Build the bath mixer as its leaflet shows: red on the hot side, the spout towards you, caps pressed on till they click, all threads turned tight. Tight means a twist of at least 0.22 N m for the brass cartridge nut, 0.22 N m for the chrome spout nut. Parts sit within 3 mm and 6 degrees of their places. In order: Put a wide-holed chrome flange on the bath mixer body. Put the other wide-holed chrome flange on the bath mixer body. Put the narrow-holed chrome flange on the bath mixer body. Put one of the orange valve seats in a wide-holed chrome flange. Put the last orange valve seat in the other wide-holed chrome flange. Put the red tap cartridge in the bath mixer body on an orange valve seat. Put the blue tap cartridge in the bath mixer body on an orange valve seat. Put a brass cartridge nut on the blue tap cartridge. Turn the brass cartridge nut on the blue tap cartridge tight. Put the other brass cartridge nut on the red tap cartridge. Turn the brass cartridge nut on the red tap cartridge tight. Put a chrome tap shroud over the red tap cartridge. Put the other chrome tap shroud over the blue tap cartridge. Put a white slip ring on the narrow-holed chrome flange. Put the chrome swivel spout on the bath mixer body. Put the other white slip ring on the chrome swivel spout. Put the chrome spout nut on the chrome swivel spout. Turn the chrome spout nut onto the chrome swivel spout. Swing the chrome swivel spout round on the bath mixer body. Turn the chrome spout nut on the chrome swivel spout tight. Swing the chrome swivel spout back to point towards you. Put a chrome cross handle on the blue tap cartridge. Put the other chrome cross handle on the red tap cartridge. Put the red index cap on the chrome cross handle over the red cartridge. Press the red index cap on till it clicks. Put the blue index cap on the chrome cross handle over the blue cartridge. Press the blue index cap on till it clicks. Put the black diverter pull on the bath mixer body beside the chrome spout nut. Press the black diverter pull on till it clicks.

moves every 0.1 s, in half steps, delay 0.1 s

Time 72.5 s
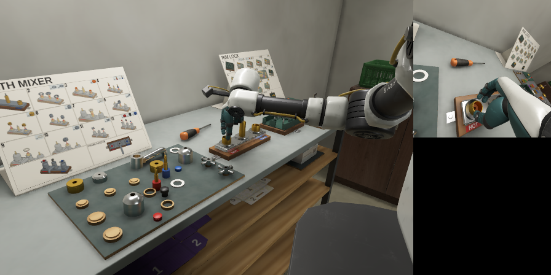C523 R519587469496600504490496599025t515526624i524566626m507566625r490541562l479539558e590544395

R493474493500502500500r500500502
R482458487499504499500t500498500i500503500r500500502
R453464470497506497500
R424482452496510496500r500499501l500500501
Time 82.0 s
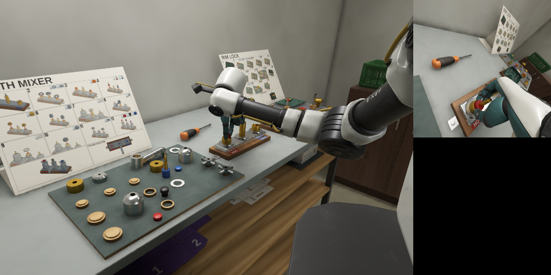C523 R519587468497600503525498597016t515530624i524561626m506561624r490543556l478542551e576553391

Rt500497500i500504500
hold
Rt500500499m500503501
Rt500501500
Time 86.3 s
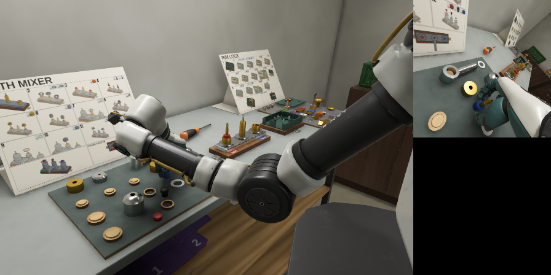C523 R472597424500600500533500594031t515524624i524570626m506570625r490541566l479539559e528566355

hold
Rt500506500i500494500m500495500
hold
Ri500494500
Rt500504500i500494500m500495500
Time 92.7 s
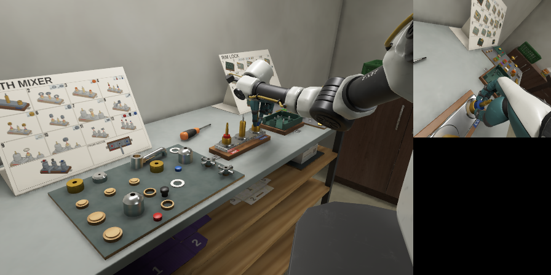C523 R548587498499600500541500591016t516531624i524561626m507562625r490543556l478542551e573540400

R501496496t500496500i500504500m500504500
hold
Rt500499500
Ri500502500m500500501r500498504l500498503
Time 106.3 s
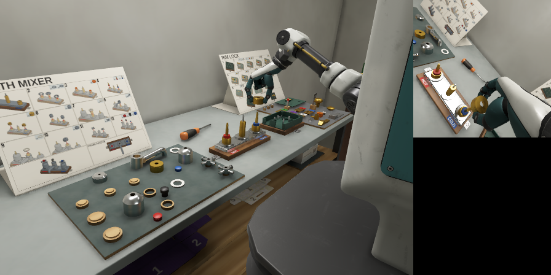C523 R548565498500600500409500542033t516523624i524571625m507571625r490543556l478542551e602541421

hold
R501512496
R501528496
R503532497t500517496
R501524499
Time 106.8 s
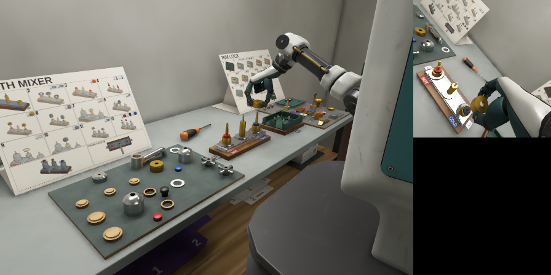C523 R548569498500600500409500542033t516523624i524571625m507571625r490543556l478542551e602542420

R500518497
R500514497
R500514497
R500518497
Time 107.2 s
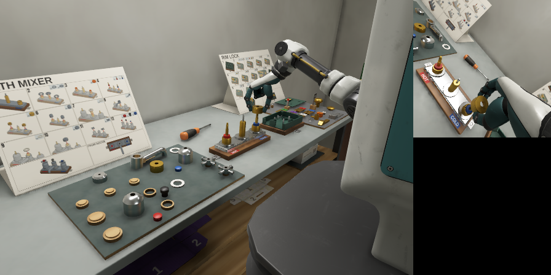C523 R549574498500600500409500542033t516523624i524571625m507571625r490543556l478542551e602543419

R501524496
R501528496
R500524497
R500520497
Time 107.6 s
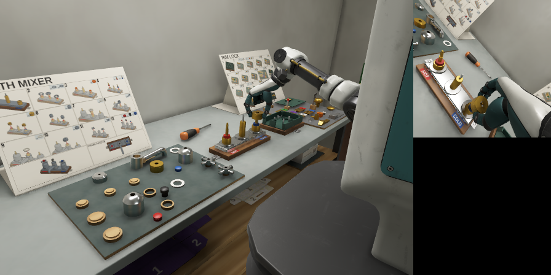C523 R549580498500600500409500542033t516523624i524571625m507571625r490543556l478542551e602545418

R500518497
R500520497
R500518497
R500516497
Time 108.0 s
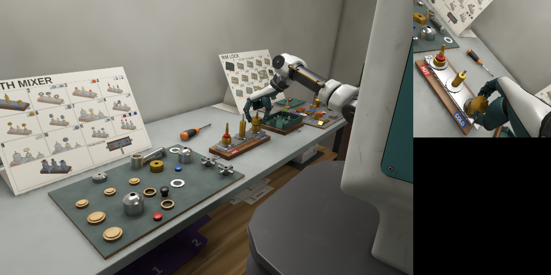C523 R549585498500600500409500542033t516523624i524571625m507571625r490543556l478542551e601547417

R501508496
R500500494
hold
hold
R500496497500534500500
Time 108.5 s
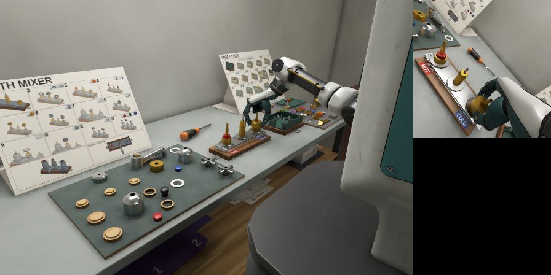C523 R549588498500600500409500542033t516523624i524571625m507571625r490543556l478542551e601548416

R500496497500568500500
R501496496500586500500
R500496497500592500500
R500496497501596499500
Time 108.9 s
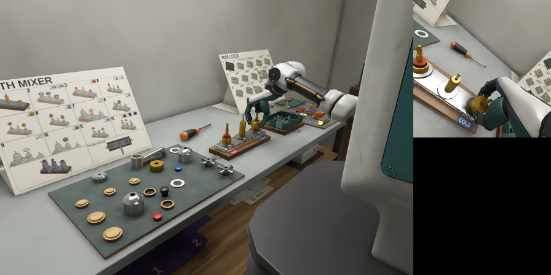C523 R549588498500600500433500574033t515523624i524571625m507571625r490543556l478542551e603553412

R500496497501600499500
R501496499500602500500
R501494499500602500500
R501494499501604499500
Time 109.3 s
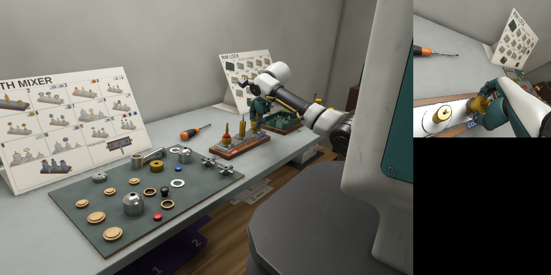C523 R549588498499600500498500600033t515523624i524571625m507571625r490543556l478542551e589561406

R501496499500604497500
R501494499500600497500
R501494499501592499500
R501494499501582499500t501514497i499494498m499494498
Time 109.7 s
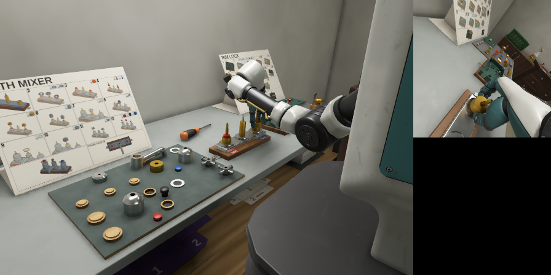C523 R548588498500600499567501575033t515522624i524570625m507570625r490543556l478542551e567555408

R501494496501552499500t501506499i500498499m500498499
R501494496500516500500t501499500i500501500m500501500
R501494496500474500500t501497500i500503500m501503500
R501494496500438500500i500503500m500503500
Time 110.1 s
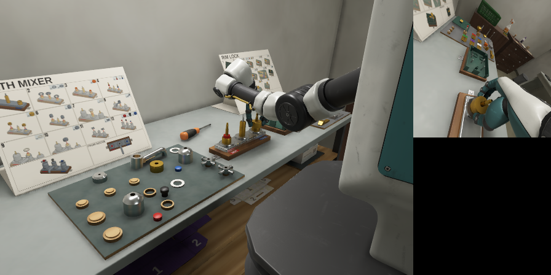C523 R548588498500600500590500544035t515521625i524571625m507571625r490543556l478542551e558546412

R501496496500418500500t500498500
R501496499500404500500
R501498499500394500500r500499501l500499501
R500498497501388501500r500497503
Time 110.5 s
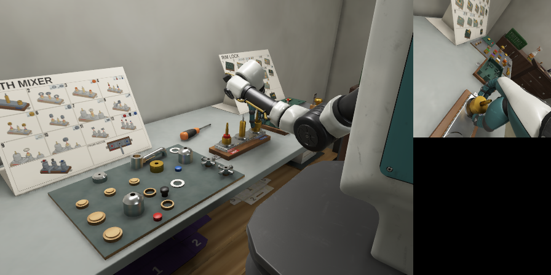C523 R549587498500600500554500584040t515519625i524574625m507574625r490543556l478542551e571558407

R499496496500386503500r500498506l501498505
R499494496499388501500t500501500l500499503
R499494499499392501500l501499506
R499496499500400503500r500500502
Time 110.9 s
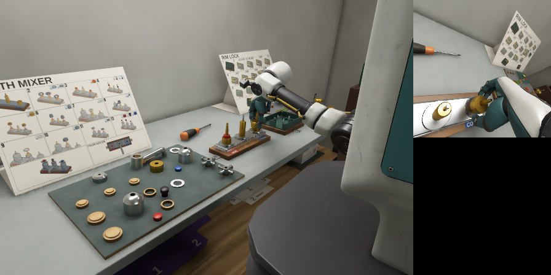C523 R549587498501600500475501597041t515518625i524574625m507574625r490540561l478540555e594559407

R500496497500408503500r500500502l501499504
R500496497500414503500r500500502
R501494499499416501500r500500502
R501496499499418501500t500503500i499499501m500498500r500500502
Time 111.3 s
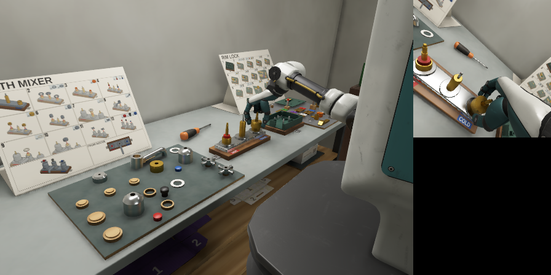C523 R549588498501600500419501558040t515519625i524574625m507574625r490540564l479539559e602551414

R499494499500440503500t500505500i499496501m500495500
R497494497501474501500
R501496496501520499500i500499500m500499500
R503496494500558500500t500509498i500497499m500498499r500500499l500500499
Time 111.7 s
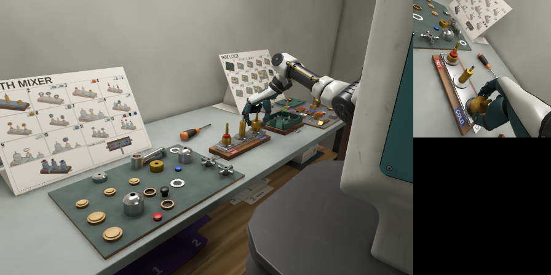C523 R548587498500600500402500520035t516521625i523572626m507571626r490540566l479539559e595544420

R501496496500578500500t501516496i500494498m499495498r500500497l500500497
R500496497500586500500t502517496i499492498m499492497l501500497
R499496499500588500500t502517496i499490498m499489497r500500497
R499496499500592500500t502516496m500490497r500500497l501501497
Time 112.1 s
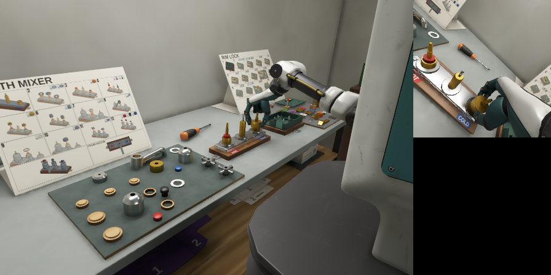C523 R549588498500600500424501565033t515524624i524572625m506572625r490540563l479539557e603552413

R500494497501600499500
R500496497501606499500t502517496r500500497
R500496497501610499500r500501497l500500498
R500494497500614500500
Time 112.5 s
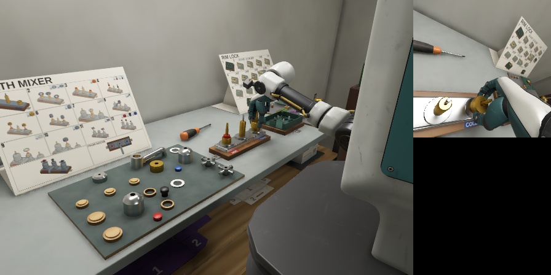C523 R549588498500600500485500599032t515523624i524571625m506571625r490540560l479540554e592560407

R501494499500614500500
R501494499500610497500r499501498l500501498
R500494497500598497500
R500494497500590497500t502517496i498493498m500493498
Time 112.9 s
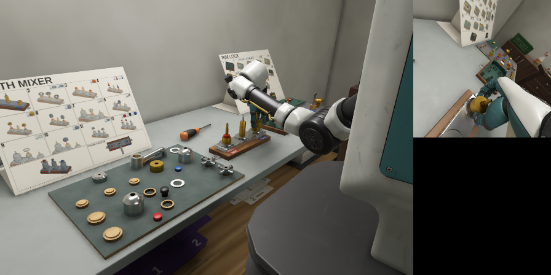C523 R548588498499600500562501579033t515523624i524571625m506570625r490541558l479540552e569557408

R501494499499564499500t501508498i499497499m500497499l500500501
R503494497500528500500t501500500i501500500m500501500r501500501
R501494496500486500500t501498500i501502500m500502500l500499501
R501496496500448500500t501497500i500504500m500503500
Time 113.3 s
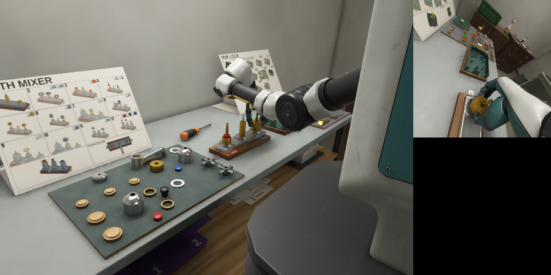C523 R548588498500600500590500543034t514522624i524571625m506571625r490541557l478541552e558546413

R501496496500424500500
R503498497500408500500i500502500
R500498497500396500500
R499496499500388500500r499500503l501499503
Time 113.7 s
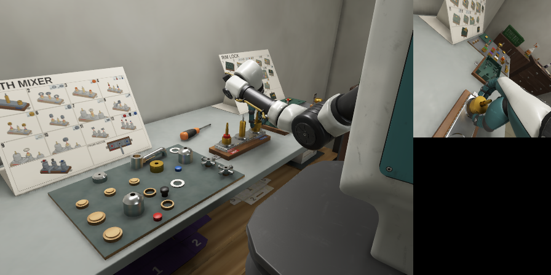C523 R549588498500600500559500581040t515519624i524575625m506574625r491541558l478540552e570557407

R499496499501386501500l501499504
R500496497500388503500i499500500r500499503l500500503
R499496496499392501500r500500502l500500502
R500494497499398501500r500500502l500500502
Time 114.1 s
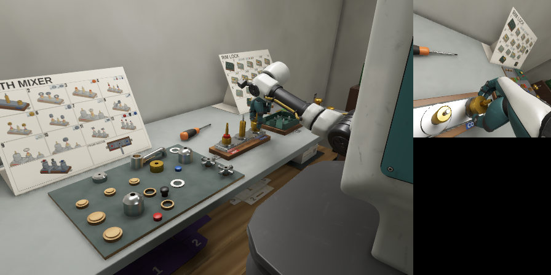C523 R549588498501600500481500598041t515519624i524575625m506574625r490541561l479539556e593560407

R500494497500406503500r500500502l501499502
R500496497500412503500r500500502l500500502
R499496499499414501500r500500502
R500496500499416501500r500500502l500500501
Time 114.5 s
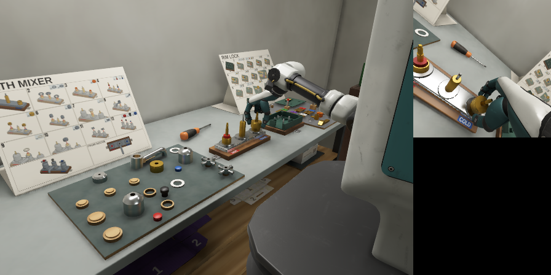C523 R549588498501600500422501562041t515519624i523575625m506574625r490541563l479539558e603551413

R500494497500432503500t500505500i500496500m500495500r500499502l501500501
R499494496500464503500
R501496496500506500500t500505500i500496500
R501496496501548499500t500503499i500499500m500499499
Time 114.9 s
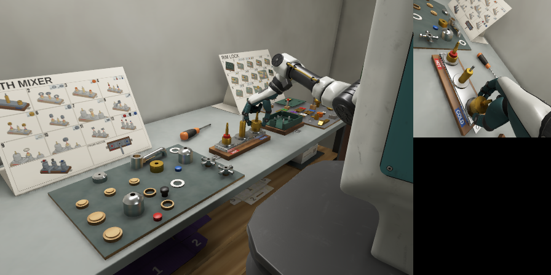C523 R548588498500600500402500521036t516521625i524572625m506571625r490540565l479539559e595544420

R501496496501574499500t500510498i500497499m500496498r500501498l500501498
R501496496500584500500t502515496i499494498m500493497r500500497l500500497
R500496497500586500500t502516496i499492498m499491497
R499496499500588500500m499490497r500500497l501500497
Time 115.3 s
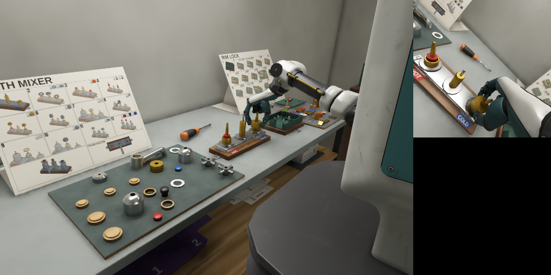C523 R549588498500600500421501562033t515523624i524572625m507572625r490540564l479539558e603551413

R499496499501596501500t501512498i499493499m500491498r500500497
R500496497500606500500t501515497i499492499m500491498l501501498
R500494497501612499500r500500497l500500498
R500496497500612497500l500500498
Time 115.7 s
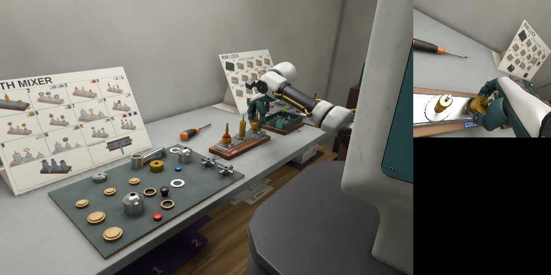C523 R549588498499600500479500598033t515523624i524571625m506571625r491540561l479539555e594560407

R501496499500614497500t502516496r500501497l500500498
R501496499499614499500
R500494497501602499500
R500494497501590499500r499501499l500501499
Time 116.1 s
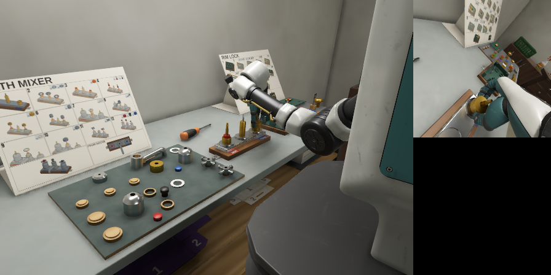C523 R548588498499600499558501582033t516523624i524571625m506570625r491541558l479540552e570557407

R501494496501572499500
R501494496501540499500
Rt501515497i499494499m500493498r500501499l500501499
Rt501511498i499496499m500495498
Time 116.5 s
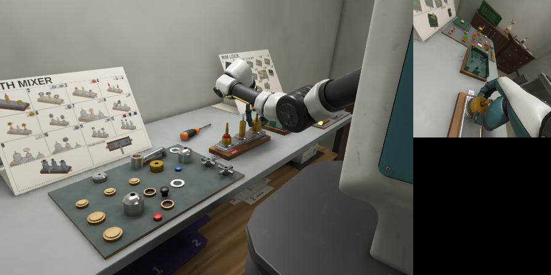C523 R548588498500600500590500543033t516523624i524571625m506570625r490541557l479541552e558546412

Rr500502499
Rt501507499i499497500m500497499r500501500
Rt500502500i500499500m500499500r500499500
R501496499500488500500t500499500i500502500m500502500
R501496499499458501500t500497500i500503500m500503500
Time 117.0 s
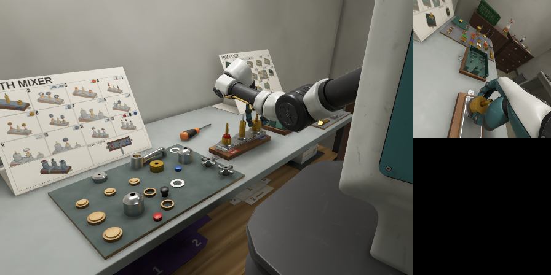C523 R548588498500600500590500543034t516522624i524571626m506571625r490543556l478541551e557546412

R501496496500432500500i500503500m500503500
R501498496500416500500
R500498497500402500500
R501496499500392500500m500501500r500500503l500499504
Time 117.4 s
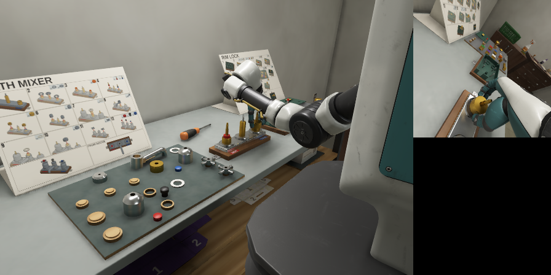C523 R549588498500600500564500577040t516519625i524574625m506574625r490542556l478541551e568556408

R500496497500388500500r500499504l500499503
R500494497500388503500r500499507l501498506
R499496499500388503500l500499503
R499496499500394503500t499500500r500500503l500500503
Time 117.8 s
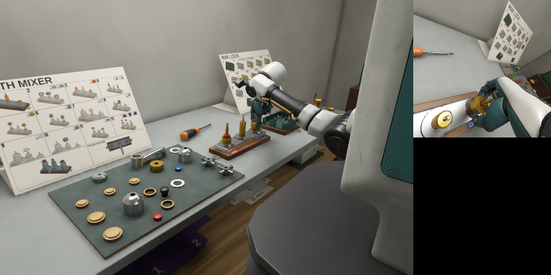C523 R549588498501600500499500600041t516519624i524574626m506575626r490541559l478540554e591560407

R499494496500404503500r500500502l500500502
R500494497499410501500r500500502
R501494499499414501500r500500502l501500502
R500496500499416501500r500500502
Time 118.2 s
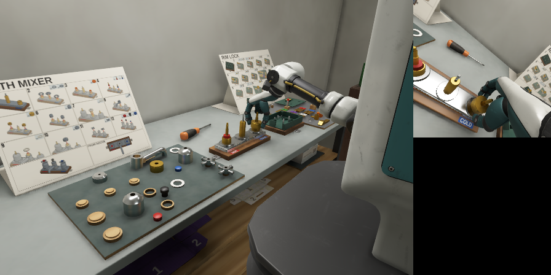C523 R549588498501600500426501567041t515519624i524574626m506575626r490540564l478539558e602552412

R499496499501422501500t500505500i500495500m500494500
R499494496501450501500
R501494496500486500500t500501500i500499500m500499500
R503496497500532500500t500506499i500498499m500499499r500500499
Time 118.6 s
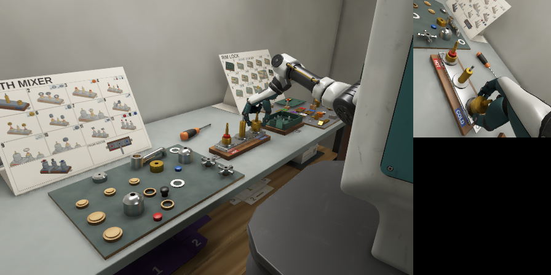C523 R548588498500600500402500521036t515521625i524572626m506571626r490540566l479540559e596544419

R503496497500566500500t501513498i499495499m500495498r500500497l500500498
R501496496500582500500t502518496i499492498m500492497
R500496497501586501500t502515496i499491498r500500497l501500497
R499496496501588501500t502516496i499489498m500490497r500500497
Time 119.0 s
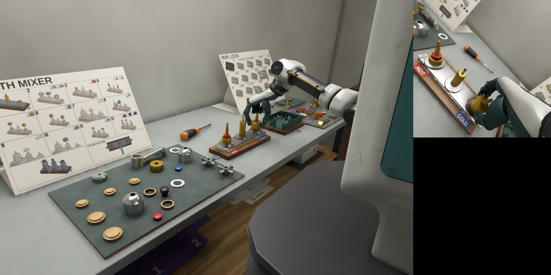C523 R549588498500600499417501556033t515524624i524572625m506572625r490540564l479540558e602550414

R497496497500594500500l501500498
R499496499500602500500r500500497l500500498
R500494497501608499500i498490498l500500498
R500494497500614497500t503517496i498491498r500500497l500500498
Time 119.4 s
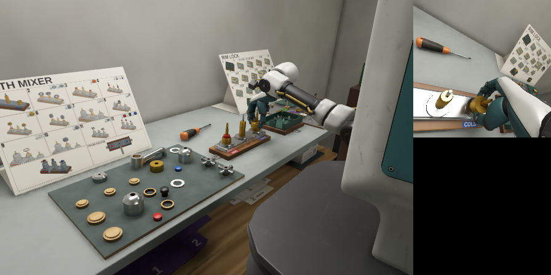C523 R549588498499600500471500596032t514523624i525571625m507571625r490540561l479540555e596559408

R500496497499616499500
R500496497500616500500t502517496m499492498r500501498l500501498
R500494497500608497500
R500494497500594497500
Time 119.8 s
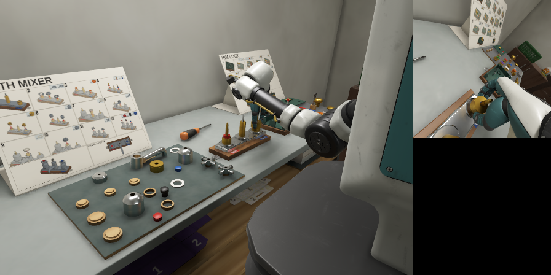C523 R549588498499600500551501586032t515523624i524571625m506570625r491540558l479540553e573559407

R500494497499584499500t502513497i499493498m500495498r499501499
R501494496500554500500t501505499i500498499m500498499r499500500
R503494497500516500500t500499500i500501500m500501500r500499500
R501494496500474500500t500497500i500503500m500503500
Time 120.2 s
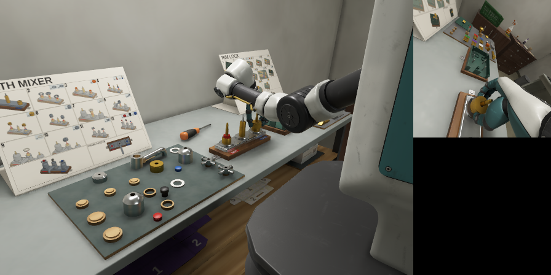C523 R548588498500600500590500544033t514522624i524571625m506570625r490541557l479541552e558546412

R500496497500440500500t501497500i500504500m500504500r501500500
R501498496500422500500
R501496499500408500500t500499500i500501500
R500496497500394500500r499500503l500498502
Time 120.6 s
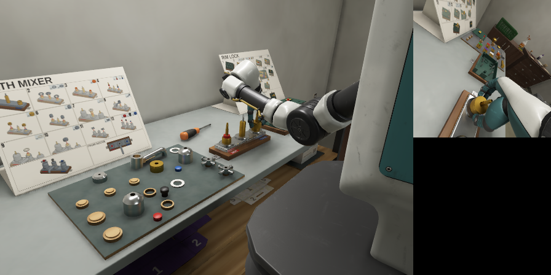C523 R549588498500600500569500572040t515519624i524574625m506574625r491541557l479541552e566555408

R500496497500388500500r499499504l500499505
R500496497501388501500l500499505
R500496497501388501500r500501504
R499496496500390503500t500501500r500501504l501499502
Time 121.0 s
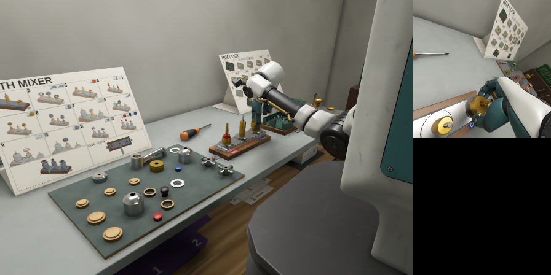C523 R549588498501600500497500600041t515518624i524574625m506575625r490540561l478539556e588561406

R499496499499400501500l500500502
R499496499499408501500m501500500l500500502
R499494499500412503500r500500501
R501494499499414501500
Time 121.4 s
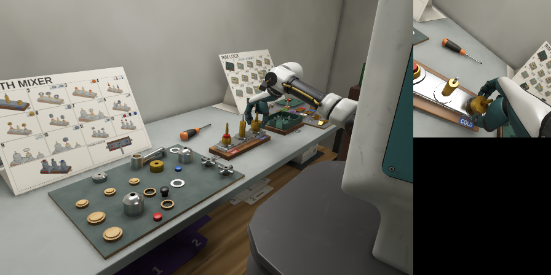C523 R549588498501600500430501572040t515519624i524574625m506575625r490541565l478539559e602553412

R501496499499416501500t500501500m500499500
R500494497500438503500t500505500i500496500m500495500
R499494496r500500501
R501496496500514500500t500504500i500496500m500496500
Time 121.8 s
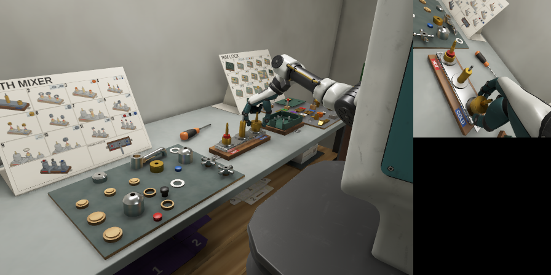C523 R549588498500600500403500523038t515520624i524574625m507573625r490541565l478539559e596545419

R501496496500554500500t500504499i499499500m500498499
R501496496500578500500t501511497i499497499m499496498r500500497l501500498
R501496496500584500500t502517496i499494499m499492497
R500496497500586500500i499492498l501501497
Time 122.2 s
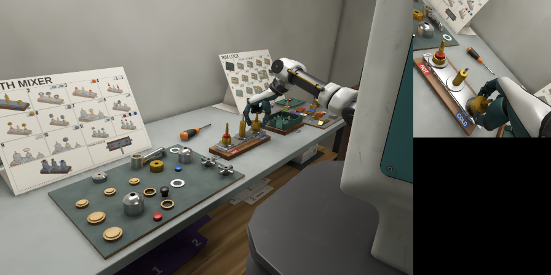C523 R549588498500600500414500551034t514523624i524572625m506572625r490541566l479539559e602549415

R499496499500592500500i499491498m500490497r500500497l501500497
R499496499501600499500
R500496497501606499500t502516496r500500497l500500498
R500496497500612500500m500492498r500500497l500500498
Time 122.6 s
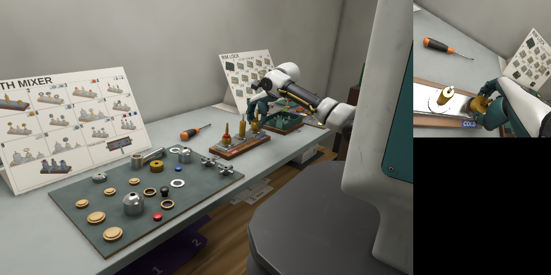C523 R549588498500600499455500590033t515524624i524571625m506571625r490541562l479539556e597558408

R501496499500612500500
R501496499500614497500r500501497l500501498
R500494497500610497500
R500494497500600497500
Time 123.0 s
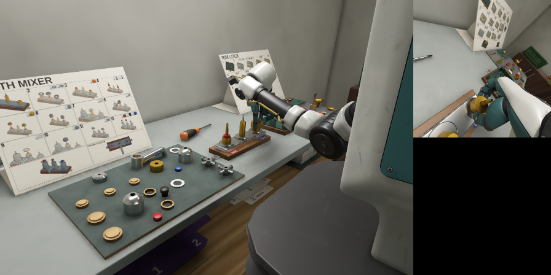C523 R549588498499600500543500590033t515523624i524571625m506570625r491541559l479540553e575560406

R501494499499590499500t502517496r499501498l500501499
R503494497500568500500
R501494496501532499500
hold
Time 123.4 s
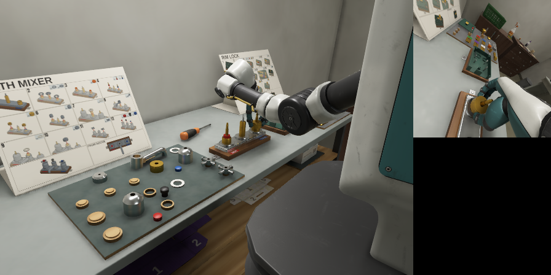C523 R548588498500600500589501546033t515523624i524570625m506570625r490542556l478541552e558547412

hold
Rt502513497i499495499m500494498r500501500
R501496499500494500500t500504500i500498500m500498500
R501496499500468500500t500499500i500501500m500501500r500499500
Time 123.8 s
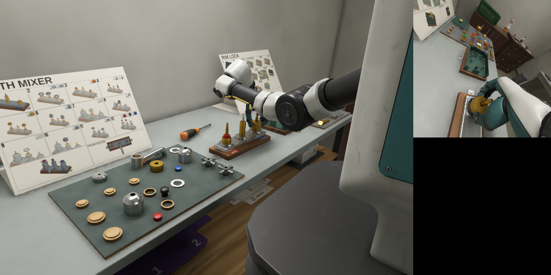C523 R548588498500600500590500544033t515523624i524571625m506570625r490542556l478541551e557546412

R503496497500438500500t500497500i500503500m500503500r500499500
R501496496500420500500
R500498497500406500500m500502500
R500498497500394500500i500499500
